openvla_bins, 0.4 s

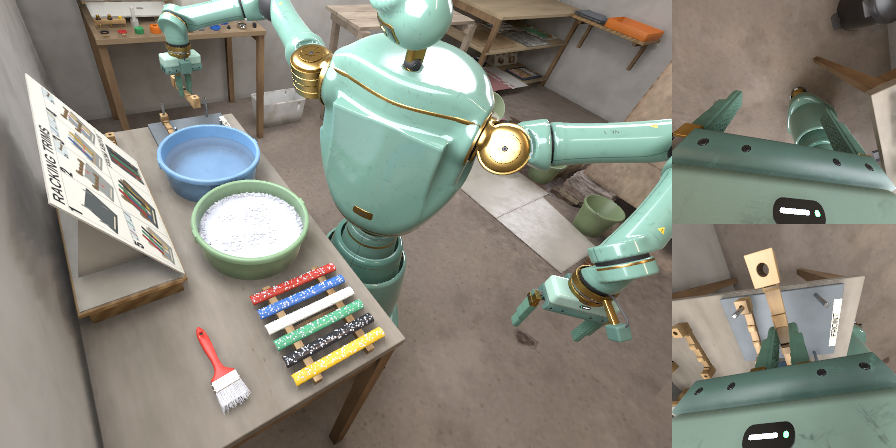R -489 -429 1191, -14 70 70, 77 -37 52, 15. L 414 201 718, -15 70 70, -97 -24 3, 110. Base. Camera 1520, 15 -69 -70

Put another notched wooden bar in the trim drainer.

128 128 128 128 128 128 0 128 128 128 128 128 128 255 147 192 109
